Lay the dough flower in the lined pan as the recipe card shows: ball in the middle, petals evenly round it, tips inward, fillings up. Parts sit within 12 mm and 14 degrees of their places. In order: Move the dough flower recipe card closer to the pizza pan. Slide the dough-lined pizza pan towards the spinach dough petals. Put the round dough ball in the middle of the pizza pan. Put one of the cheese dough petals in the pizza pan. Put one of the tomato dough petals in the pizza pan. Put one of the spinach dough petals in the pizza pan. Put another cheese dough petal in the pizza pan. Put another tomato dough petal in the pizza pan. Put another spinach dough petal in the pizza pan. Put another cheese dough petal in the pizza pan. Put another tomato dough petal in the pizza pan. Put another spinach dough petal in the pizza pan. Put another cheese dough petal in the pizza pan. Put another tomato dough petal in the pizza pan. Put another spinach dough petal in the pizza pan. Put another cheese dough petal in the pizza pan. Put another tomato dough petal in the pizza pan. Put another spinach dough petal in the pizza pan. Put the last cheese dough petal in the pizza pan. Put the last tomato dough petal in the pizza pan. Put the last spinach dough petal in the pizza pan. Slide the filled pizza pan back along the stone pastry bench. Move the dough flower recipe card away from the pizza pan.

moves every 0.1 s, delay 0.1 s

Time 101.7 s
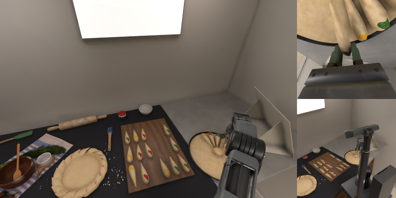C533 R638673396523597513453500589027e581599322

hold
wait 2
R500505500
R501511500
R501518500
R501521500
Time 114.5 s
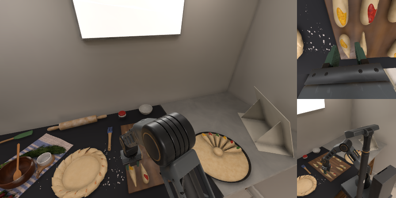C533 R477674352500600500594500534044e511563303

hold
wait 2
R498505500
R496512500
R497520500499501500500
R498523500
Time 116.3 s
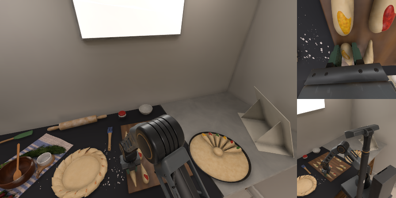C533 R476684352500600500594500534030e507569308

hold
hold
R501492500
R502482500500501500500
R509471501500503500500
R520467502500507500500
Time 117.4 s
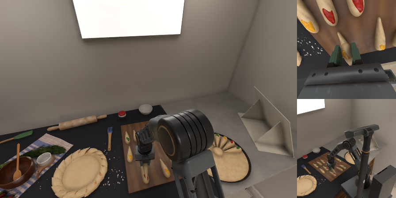C533 R498672355499600500600501506028e521559302

R566502508500525499500
R565501508500525499500
R565502508500524499500
R566502508500524499500
R566502508500525500500
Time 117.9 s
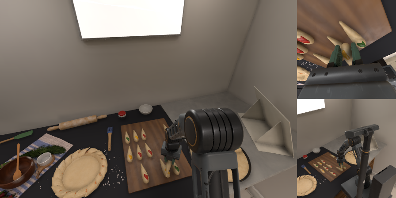C533 R532672359499600500593501463028e536558304

R565501508500525500500
R565502508500524499500
R565502508500524499500
R566502509500524499500
R567502509500524499500
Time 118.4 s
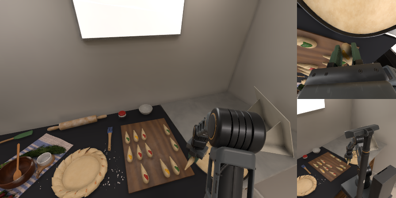C533 R566673363499600500568501427028e552561307

R566502509499524499500
R566502508499525499500
R566502508500525499500
R566502508500524499500
R566502509500524499500
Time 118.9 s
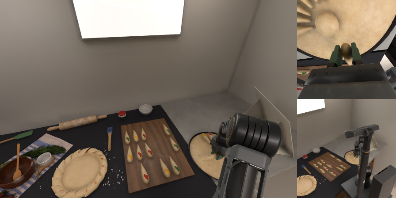C533 R601674367500600500529500404028e568570310

R564503509500524499500
R561503508500523500500
R553502507500520500500
R543502506501515499500
R527501504501510499500
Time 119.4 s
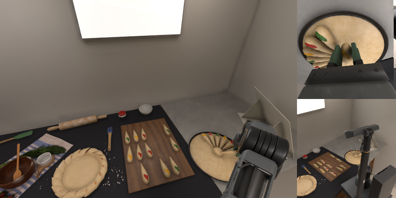C533 R633675371499600499489499401028e584587313

R515501502500506499500
R507500502
hold
R500500500
hold
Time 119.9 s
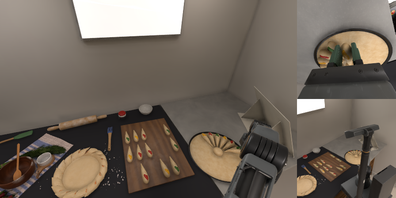C533 R641675372500600500479500402028e588594314

hold
hold
R500505500
R499511501
R499518501
R500521501
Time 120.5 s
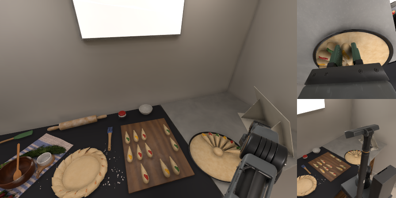C533 R641677372500600500479500402028e588594314

R500518499
R500511500501500500507
R500505500
hold
hold
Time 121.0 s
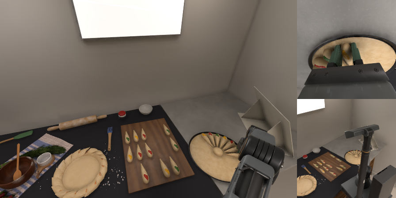C533 R641684372500600500479500402028e589598315

hold
hold
R499492500
R498482500
R491470500500496500500
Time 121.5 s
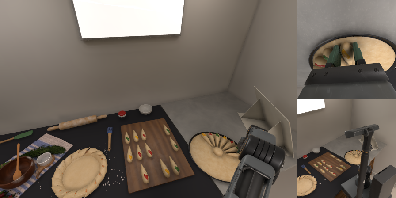C533 R641682372500600501479501402035e589598315

R480465500500491500510
R461475501500483500500
R443491502499476500500
R435500502499472501500
R433501502500471501500
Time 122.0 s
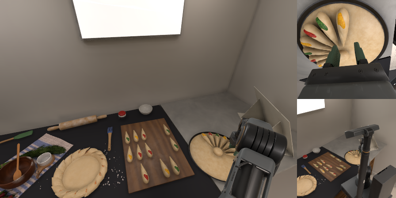C533 R622672373500600500507500400045e580582313

R433501501500471501500
R433501501500471500500
R434502502500471500500
R434502502500471501500
R434502502500471501500
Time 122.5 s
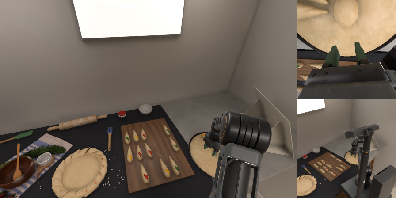C533 R587672374500600500557500418045e563570313

R434501502500471501500
R434501502500471501500
R434502502500471500500
R434502502500471500500
R434501502499471501500
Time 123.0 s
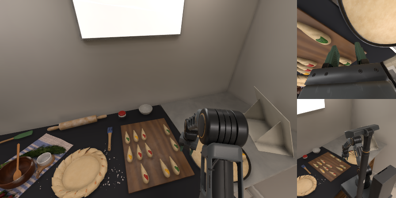C533 R552673374501600500591500458045e547565313

R434501502499471501500
R434502503500471501500
R435502503500472501500
R438502503500473501500
R447501502500477501500
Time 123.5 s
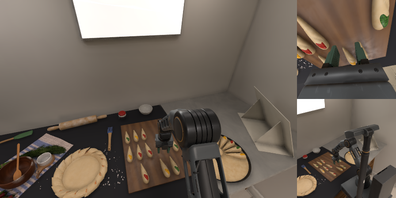C533 R518674375500600500600500509045e531566314

R457501502500482501500
R472500502500488500500
R485501501500493500500
R494500501
R498500500
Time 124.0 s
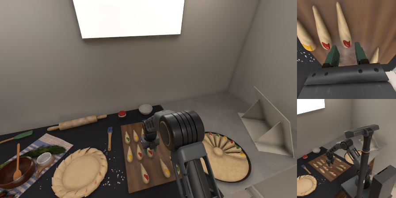C533 R501674376500600500594500533045e522569315

hold
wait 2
R501505500
R501511500
R501518500501500501500
R501522500
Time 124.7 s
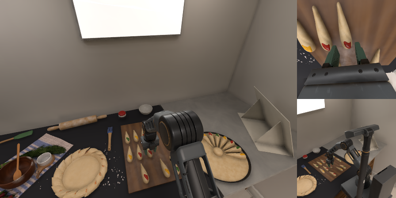C533 R501676376500600500594500533045e521570316

R501519500500500500500
R500512500
R500505500
hold
hold
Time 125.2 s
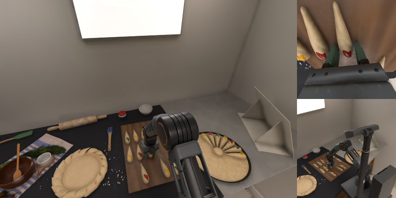C533 R501684376500600500594500533045e520574319

R500500500500500500481
hold
hold
hold
hold
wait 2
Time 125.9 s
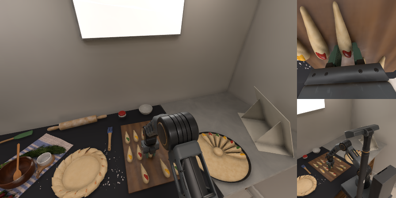C533 R501684376500600500594500533031e520574319

hold
hold
hold
R500492500
R501483500
R508471499500498500500
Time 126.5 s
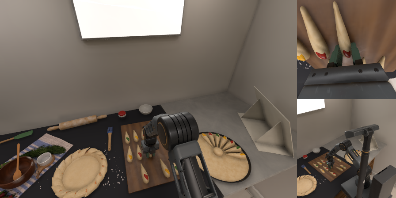C533 R501683376500600500594500533027e521573318

R519466498500497500500
R538476496500495500500
R554492494500493500500
R563500493500491500500
R564501493500490500500
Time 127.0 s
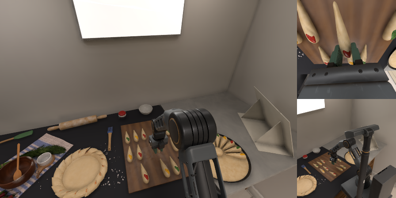C533 R516671374500600500592500540027e529565312

R565502492500491500500
R564502493500491500500
R564502494500491500500
R564502493500491499500
R565502493500491499500
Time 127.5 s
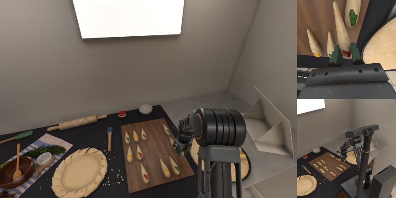C533 R550672371499600500584501555027e544563310

R565502493500490499500
R565502494500490500500
R565502494500491500500
R564502494500491499500
R565502493500491499500
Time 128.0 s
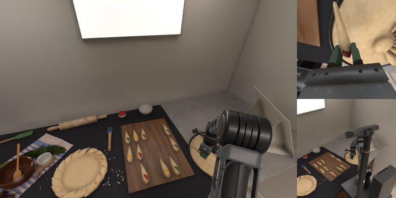C533 R584673367499600500573501568027e560566310

R565502494500491499500
R565502494501491499500
R563502494501491500500
R560502494500491500500
R551502495500493499500
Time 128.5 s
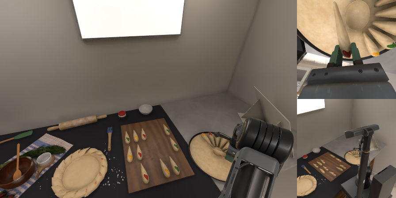C533 R617674363499600500561500579027e576574309

R540502496500494499500
R526501498
R515500499500498499500
R506500500
hold
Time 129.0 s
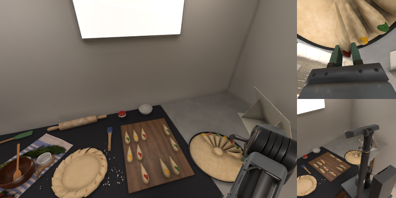C533 R636675362500600500553500584027e585582309

hold
hold
hold
R501505500
R502511499
R501518499
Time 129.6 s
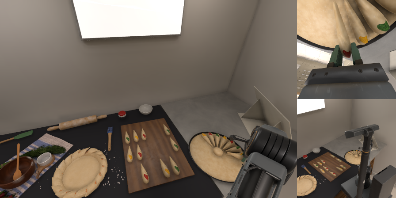C533 R637676361500600500553500585027e586583309

R501520500
R500517500
R500511500500500501507
hold
R500502500
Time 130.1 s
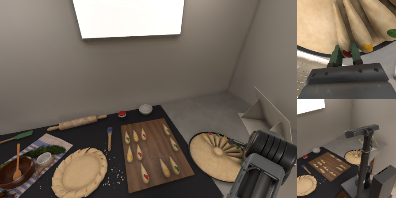C533 R637684361499600500553501585027e588587310

hold
hold
hold
R500492500
R499483500
R495471503501501500500
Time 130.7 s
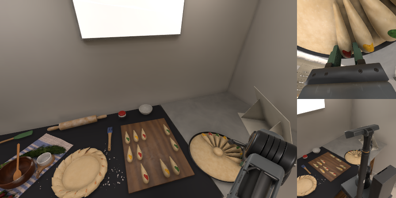C533 R637684361499600500553501585034e588587310

R487466507501503500510
R470475517501507500500
R453490525500510501500
R445499531500511502500
R445501532501512502500
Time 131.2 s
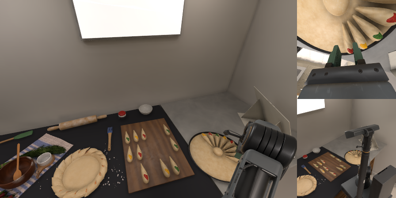C533 R625672368499600501561499579036e580578310

R446502531502512502500
R445501531502512502500
R445501531502512502500
R446501531502512501500
R446502531502512501500
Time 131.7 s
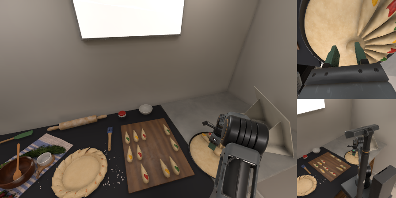C533 R596672384497600505577500564044e567577317

R446501531502512501500
R446501531502512502500
R445502531502511502500
R445502531502511501500
R446502531502512501500
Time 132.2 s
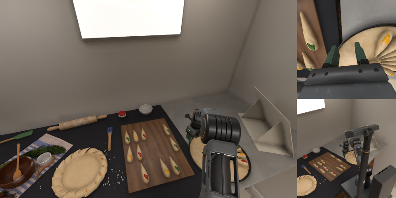C533 R567673401496600509589500546044e553580325

R448501531502512501500
R451501529502511501500
R458501524502509500500
R467501518502507500500
R479501512501504501500
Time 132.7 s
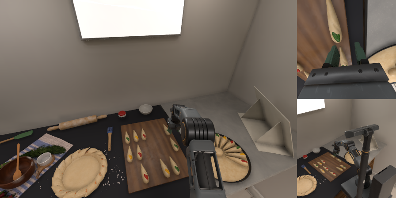C533 R541673415497599513596499527044e541589332

R488500507501502501500
R496500503
R499500501
hold
hold
